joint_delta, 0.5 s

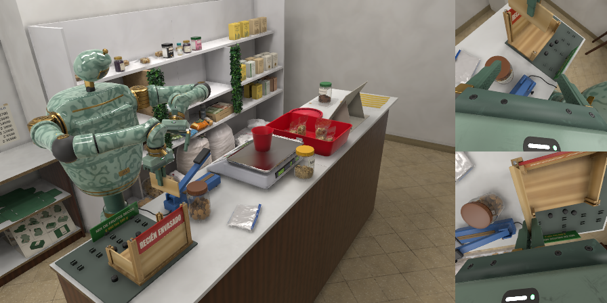R joints 96 19 -91 79 132 -113 96, 497 -77 262, 0 0 -100, 2 -100 0, 4. L joints 88 57 -81 132 100 -62 31, 389 91 306, 31 -62 -72, -90 -45 0, 110. Torso joints 529. Base. Camera 1422 -816 942, -56 70 -44, 79 61 -5

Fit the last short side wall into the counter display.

R482481499477470520496496 L499501500500501501498500
